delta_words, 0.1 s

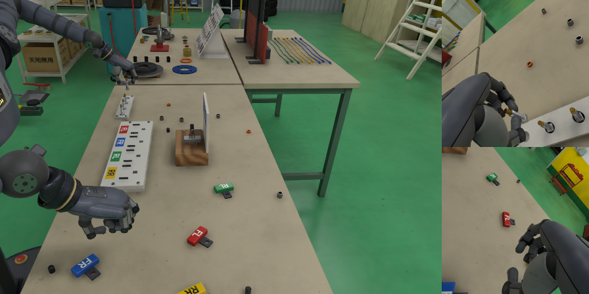R -195 495 472, 5 100 2, 87 -6 48, 14, tips 17 27 107, 18 67 108, 6 44 74, -10 40 67, -21 39 60. L -381 535 1351, 5 100 1, -97 5 -23, 0, tips 17 -35 106, 19 -54 108, 7 -44 65, -9 -41 57, -21 -41 52. Base. Camera 621, 2 52 85, 100 -3 0

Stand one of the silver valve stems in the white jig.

R right 0 open 1t500500500i500500500m500500500r500500500l500500500 L right 22 up 4 near 48 tipaway 0 open 1t500494497i501506497m500499498r499499499l500500500 B500500500
